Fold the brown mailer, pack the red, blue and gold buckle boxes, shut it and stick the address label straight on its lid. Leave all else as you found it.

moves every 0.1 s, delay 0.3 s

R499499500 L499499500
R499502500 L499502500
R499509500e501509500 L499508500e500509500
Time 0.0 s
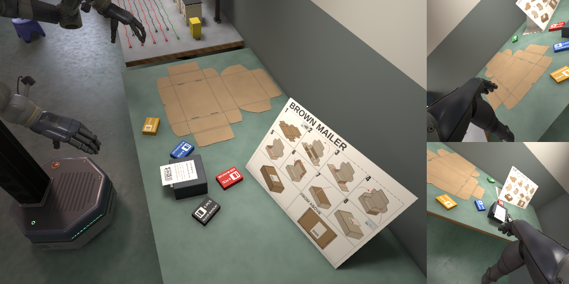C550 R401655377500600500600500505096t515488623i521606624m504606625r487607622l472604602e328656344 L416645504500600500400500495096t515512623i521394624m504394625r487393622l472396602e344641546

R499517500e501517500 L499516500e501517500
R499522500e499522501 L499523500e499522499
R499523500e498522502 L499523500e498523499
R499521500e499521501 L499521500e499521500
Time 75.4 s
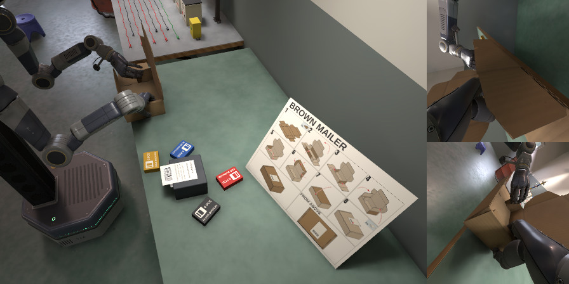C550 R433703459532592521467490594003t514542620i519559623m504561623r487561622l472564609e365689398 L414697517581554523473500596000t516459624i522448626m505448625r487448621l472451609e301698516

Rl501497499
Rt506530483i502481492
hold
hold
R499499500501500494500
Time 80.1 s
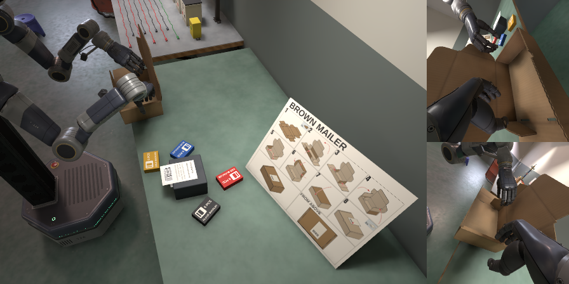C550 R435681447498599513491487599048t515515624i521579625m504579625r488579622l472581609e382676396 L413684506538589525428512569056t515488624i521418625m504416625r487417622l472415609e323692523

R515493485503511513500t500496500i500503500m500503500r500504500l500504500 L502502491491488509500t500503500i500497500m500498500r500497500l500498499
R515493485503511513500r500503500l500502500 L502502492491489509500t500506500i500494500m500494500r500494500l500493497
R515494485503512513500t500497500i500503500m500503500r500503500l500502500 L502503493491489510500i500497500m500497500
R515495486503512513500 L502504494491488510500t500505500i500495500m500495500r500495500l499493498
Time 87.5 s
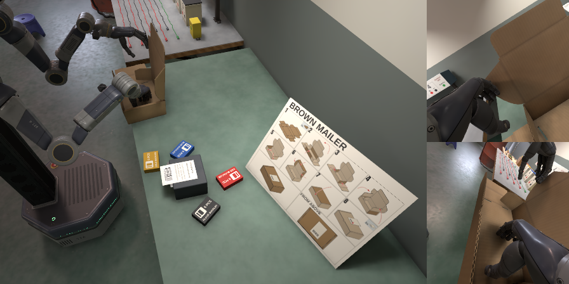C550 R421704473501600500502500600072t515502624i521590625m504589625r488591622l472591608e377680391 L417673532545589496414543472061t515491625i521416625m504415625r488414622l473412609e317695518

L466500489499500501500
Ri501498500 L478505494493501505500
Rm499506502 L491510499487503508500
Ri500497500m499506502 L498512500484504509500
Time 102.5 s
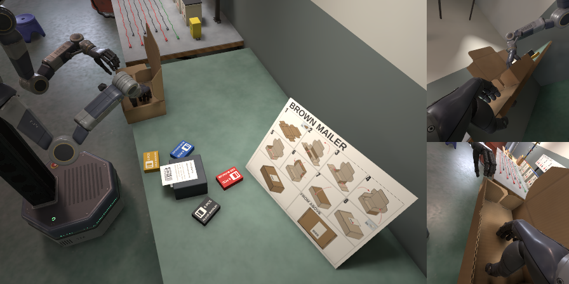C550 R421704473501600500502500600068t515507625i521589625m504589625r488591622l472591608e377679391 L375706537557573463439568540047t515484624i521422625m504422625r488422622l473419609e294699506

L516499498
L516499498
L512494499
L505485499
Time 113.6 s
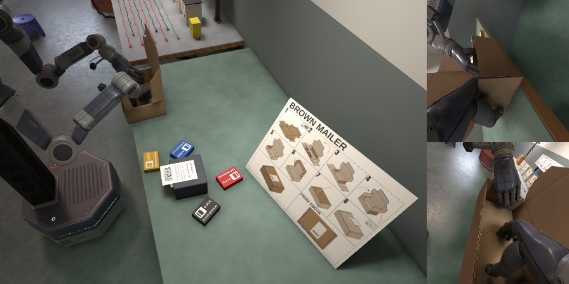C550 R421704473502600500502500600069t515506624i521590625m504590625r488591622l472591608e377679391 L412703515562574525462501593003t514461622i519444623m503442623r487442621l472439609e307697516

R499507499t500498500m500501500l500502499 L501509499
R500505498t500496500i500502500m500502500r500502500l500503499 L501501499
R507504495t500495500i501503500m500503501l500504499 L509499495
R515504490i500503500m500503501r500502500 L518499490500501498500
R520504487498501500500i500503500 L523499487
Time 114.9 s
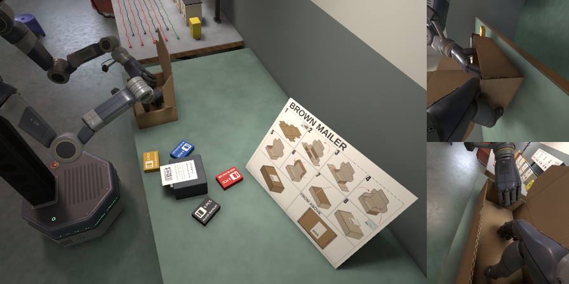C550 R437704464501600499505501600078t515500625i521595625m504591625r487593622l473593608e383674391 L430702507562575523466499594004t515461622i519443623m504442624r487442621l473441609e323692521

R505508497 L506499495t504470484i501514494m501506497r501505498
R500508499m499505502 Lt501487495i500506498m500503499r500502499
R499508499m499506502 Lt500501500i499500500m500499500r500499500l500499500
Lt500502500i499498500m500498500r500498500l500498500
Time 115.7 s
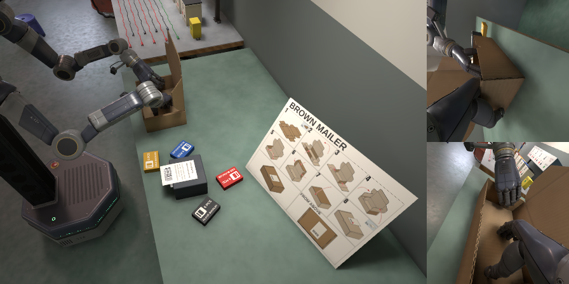C550 R445704460501600500506500600078t515500625i521593625m504593625r487593622l473593608e385671391 L438702502563574522467500594009t515466623i519442623m504441624r487441621l473440609e329690521

Lt500508502i501495501m500495501r500495500l500494500
Rm498507502 L497493500498500505500t500505501i501495501
L494484499496499511500t500504501i501495501m500496501r500497500l500497500
L493479498495499514500i501496501r500497500l500497500
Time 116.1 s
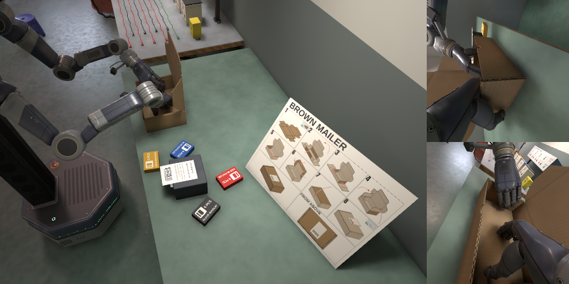C550 R445704460501600500506500600078t515500625i521593625m505593625r487593622l473593608e385671391 L438702502563574522467500594021t515471623i520436624m504435624r487433621l473432609e329690521

L493479498495499515500t500502500m500497500r500497500
L493479498495499514500t500503500i500497500m500497500r500497500l500497500
L493480498495499514500t500502500i500498500
Rm497507502 L493480498495499515500t500503500i500497500m500497500r500497500l500497500
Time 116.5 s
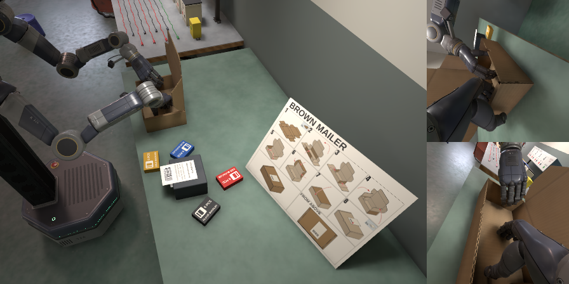C550 R445704460501600500506499600078t515500625i521593625m504593625r487593622l473593608e385672391 L435695501550585518466500594031t515476624i521430626m504430625r487430621l473428609e337684523

L493480498495499514500
L495487499496499509500i500498500
hold
L500500501500500501500
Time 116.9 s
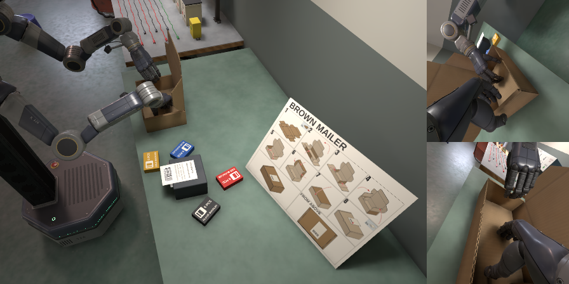C550 R445704460501600501506499600078t515500625i521593625m504593625r487593622l473593608e385672391 L431686500530595511465500594037t515479624i521427626m504427625r487426621l473424609e347676524

hold
Rm498508501 Lt501502500i500498500m500498500r500498500l500498500
L501498508496496503500
L502495518491491506500t500503500i500498500l500498500
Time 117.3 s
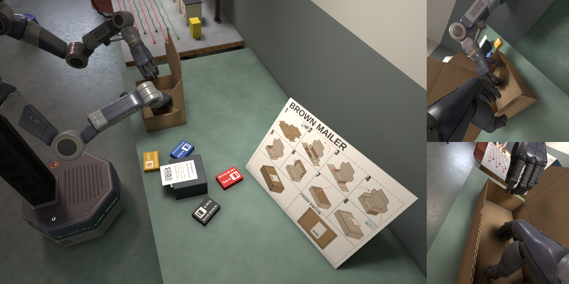C550 R445704460501600501506499600078t515500625i521593625m504593625r487593622l473593608e385672391 L430684500524597509464500593039t514480624i521426626m504426625r487425621l473424609e348675524

L503494523488489508500t500503500i500498500m500498500r500498500l500498500
L502494523488489509500i500498500l500498500
L502495523488489509500t500503500i500497500m500497500r500497500l500497500
L503494523488489508500
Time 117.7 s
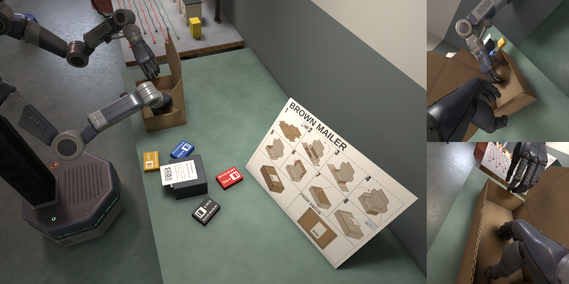C550 R445704460501600501506499600078t515500625i521593625m504593625r487593622l473593608e385672391 L430683504518598503456506590043t515482624i521424626m504424625r487423621l473422609e349673526

L502495523489489508500t500503500i500497500m501497500r500497500l500497500
L502495523489489508500
Rm497508501 L502495523488489509500t500503500i500497500m500497500r500497500l500497500
L502494523488489509500
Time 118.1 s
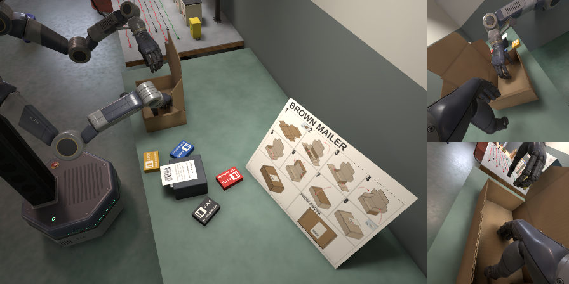C550 R445704460501600501506499600078t515500625i521593625m504593625r487593622l473593608e385672391 L431680514505599486440514579049t515485624i521421626m504421625r487421621l473418609e350670530

L502495523489489508500t500504500i500497500m500496500r500496500l500497500
L501495523489489508500t500502500m500498500r500498500l500499500
L502496522489489508500t500503500i500497500m500497500r500497500l500497500
L505496520489489508500l500498500
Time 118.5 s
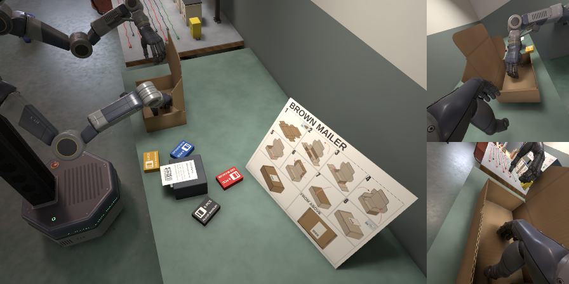C550 R445704460501600501506499600078t515500625i521593625m504593625r487593622l473593608e385672391 L431678523496595468426518564055t515488624i521418626m504418625r487417621l473415609e352666534

L516496516491492507500
L529495512495495504500
Rm498509502 L533497497
L530501476500499500500
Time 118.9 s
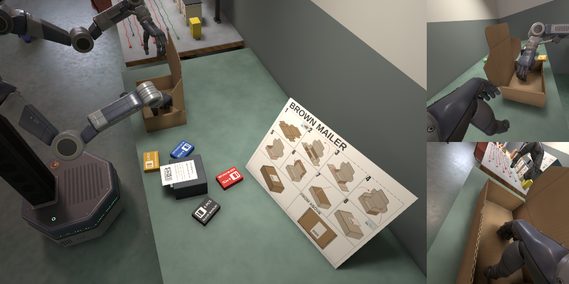C550 R445704460501600500506499600078t515500625i521593625m504593625r487593622l473593608e385672391 L433675532491587451414518548061t515491624i521415626m504415625r487414621l473412609e354659538

L515503472
L494503482
L480504491
L477504492
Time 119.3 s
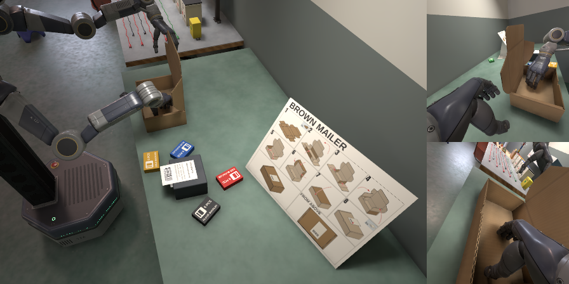C550 R445704460501600501506499600078t515500625i521593625m504593625r487593622l473593608e385672391 L446674527490585448412517545062t515491624i521415626m504415625r487414621l473412609e360648536

Rm497509501 L479505488
L482506484i500502500
L487504480
L494500477i501503500
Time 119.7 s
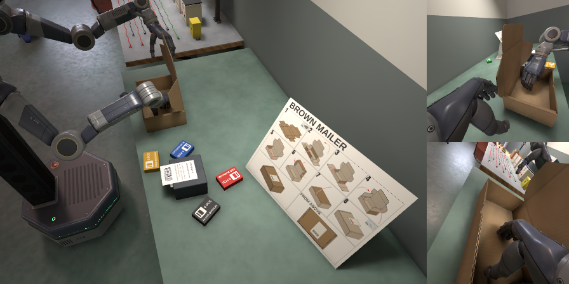C550 R445704460501600501506499600078t515500625i521593625m504593626r487593622l473593608e385672391 L438676522492585449412518544063t515491624i521413625m504415625r487414621l473412609e354663532

L501497475
L506495476
Rm497510500 L507496482
Li502499500
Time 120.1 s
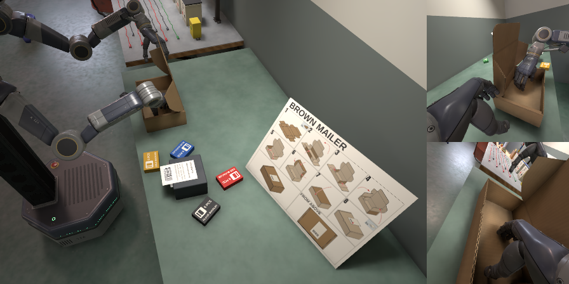C550 R445704460501600501506499600078t515500625i521593625m504593626r487593622l473593608e385672391 L434676514492585449412518544062t515492624i520415625m504415625r487414621l473412609e352669528

L494496507i502498500
L483490522i501497500
L477485532i501497500
L475482534i500497500
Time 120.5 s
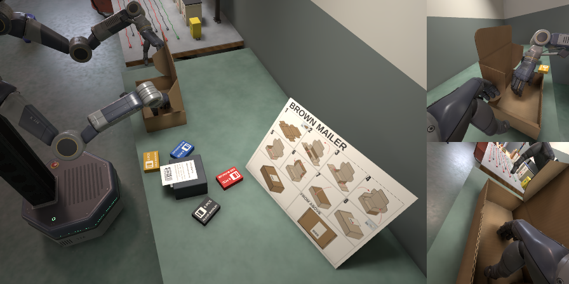C550 R445704460501600500506499600078t515500625i521593625m504593625r487593622l473594608e385672391 L435675508491585449412517544060t515492624i521417625m504415625r487414621l473412609e352669527

L481486524
L492494510i499500500
L499500502
Rm498509502
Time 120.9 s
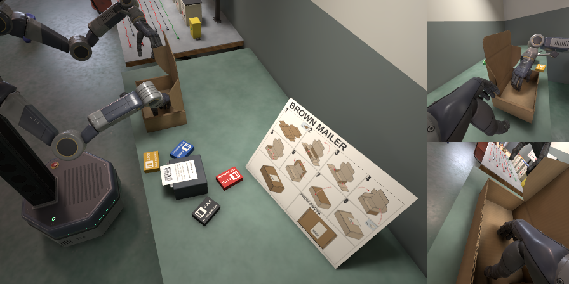C550 R445704459501600500506500600078t515500625i521593625m504594625r487593622l473594608e385671391 L425668521491585449412518544062t515492624i522414625m504415625r487414621l473412609e350669532

hold
hold
R500494500t500495500i500505500m498515501r500506500l499506498 L485501507504494501500t500505500i500496500m500495500r501495500l500496499e488512503
R499478500t500502500i500497500m499503501r500498500l500499500 L470503514509487502500i500495500
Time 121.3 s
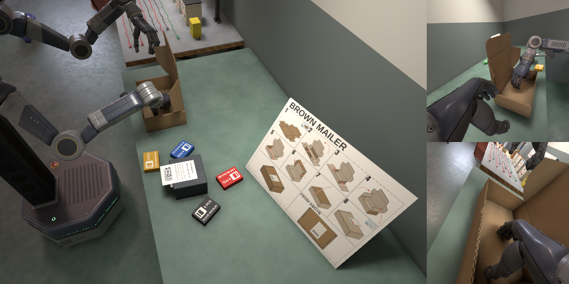C550 R445704460501600500506500600078t515500625i521593625m504594625r487593622l473594608e385671391 L424668522491585449412518545062t515492624i521414625m504415625r487414621l473412609e350669533

R496460500t500511501i500494501m501491499l500498501e512483496 L463503517510484503500t500505500r500496500l500497499
R492452497499501500500t501529499i499484500m502482498e512481493 L461501516510484503500m500498500
R489458492500504500500t500501499i500499499m501501499 L462501515510485502500
R488469487500508500500t500492499i500503499m500499500 L464503515510485503500
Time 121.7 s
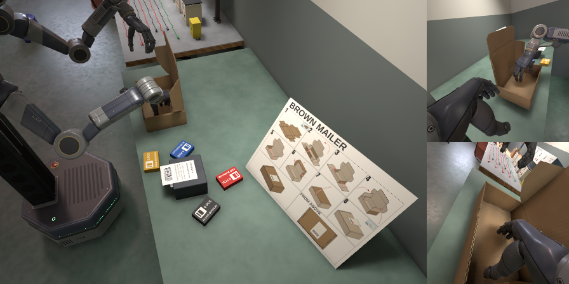C550 R445696460500600498506502600077t515502625i521592626m503597626r488593622l473594607e388668390 L415669528496590457406511531071t515496624i521410625m504410625r488409621l473408608e342677533

R488480485500513500500 L465504516510485503500
R487489484500516500500 L465503516510485503500
R486493483500517500500i500501500 L465503516510485503500
R485495482500517500500 L465503515510485503500
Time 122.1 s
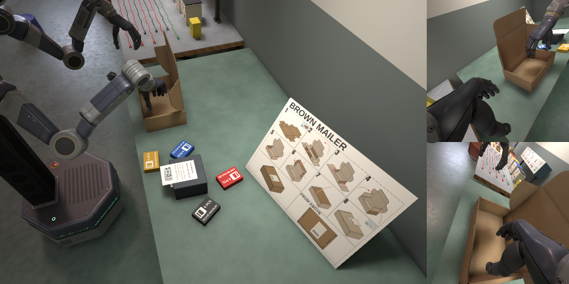C550 R440681455500600498519502598071t515505624i521590625m504592625r488592622l472593608e387666385 L399670535502596471400505509073t515497624i521409625m504409625r487409621l473408608e333684532

R485495481500518500500 L465503515510485504500e479508505
R485495481500518500500 L465503516510485504500e471506516
R485496481500517500500 L465504517510486503500e465504521
R485496481500517500500 L467504515509487503500e466503520
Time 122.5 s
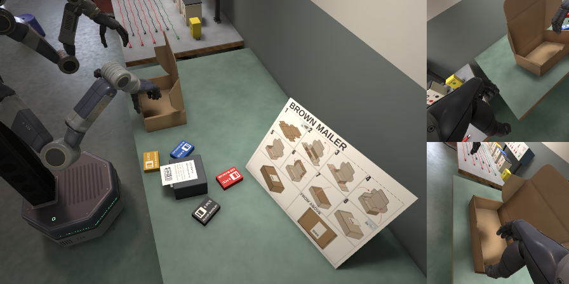C550 R434678447500600498545501590073t515503624i521590625m504591626r488592622l472593608e380671379 L383672543503599487401501485073t515497624i521409625m504409625r487409621l473408608e324689532

R486495481500517500500 L480502508506492502500e479501512
R486496481500517500500 L494500502e493500505
R486496481500517500500 L500500500500500500500
R485496481500517500500e487506494
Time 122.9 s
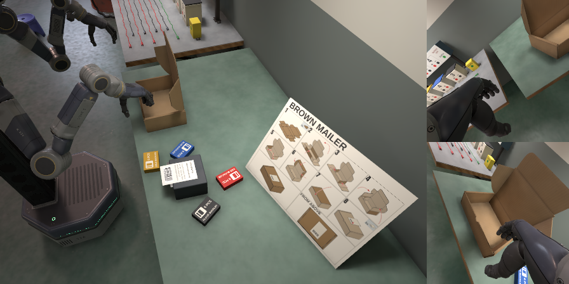C550 R427676438500600499567501574073t515503624i521591625m504591626r488592622l472593608e372676376 L370673549500600500406500467073t515497624i521409625m504409625r487409621l473408608e311690540

R485495481500517500500
R485495481500517500500
R485495481500517500500
R486496482500516500500
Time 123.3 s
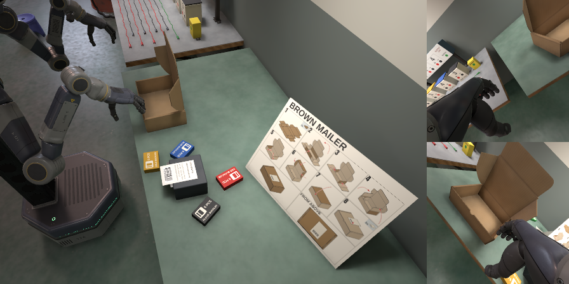C550 R421675430500600499584500554073t515503624i521591625m504591626r488592622l472593608e366679374 L370673550500600500406500467073t515497624i521409625m504409625r487409621l473408608e311690540

R491498489500510500500
hold
hold
hold
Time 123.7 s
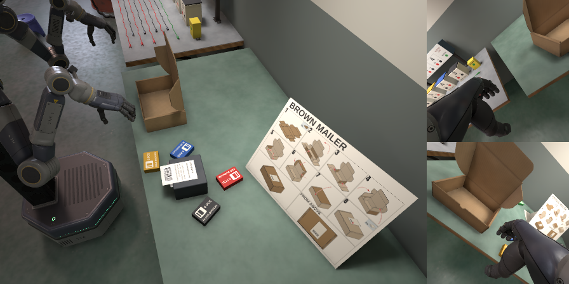C550 R416673423501600500594499534073t515503624i521591625m504591626r488592622l472593608e362682374 L370673549500600500406500467073t515497624i521409625m504409625r487409621l473408608e311690540

hold
R499499500
R498498500 L497499499
hold
R498499500
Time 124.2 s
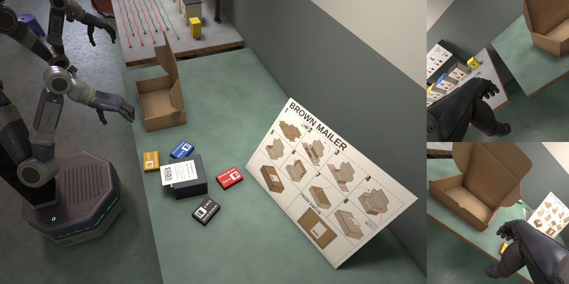C550 R416673423500600500594500534073t515503624i521591625m504591626r488592622l472593608e362681373 L371673550500600500406500467073t515497624i521409625m504409625r487409621l473408608e311690540

hold
hold
B500499500
B504492499
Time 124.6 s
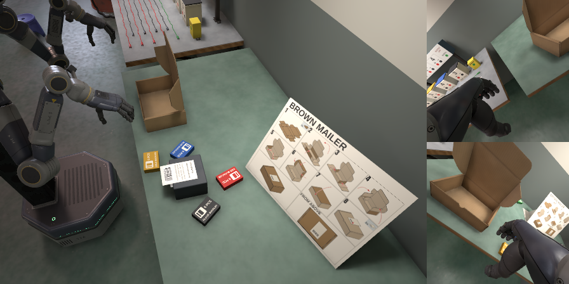C550 R415673423500600500594500534073t515503624i521591625m504591626r488592622l472593608e362681373 L370673549500600500406500467073t515497624i521409625m504409625r487409621l473408608e311690540

R499500499 B511480497
L502499498 B517466495
B522456494
B524452493
B523453493
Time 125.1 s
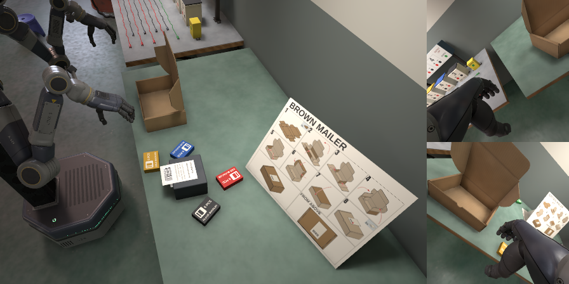C550 R419672418501600499594499533073t515503624i521591625m504591626r488592622l472593608e368681367 L374673546501600499406501467073t515497624i521409625m504409625r487409621l473408608e318690534

B520459494
B516470496
B509483497
hold
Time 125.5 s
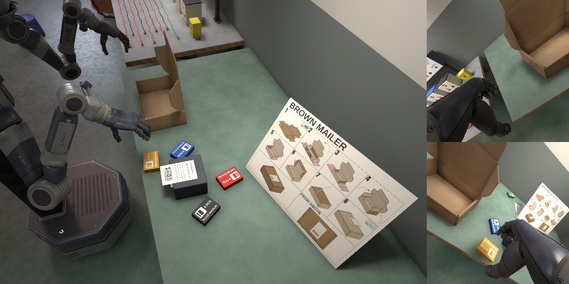C550 R436674398500600500595500531073t515503624i521591625m504591626r488592622l472593608e383681349 L395673526500600500405500469073t515497624i521409625m504409625r487409621l473408608e336690517

hold
hold
hold
hold
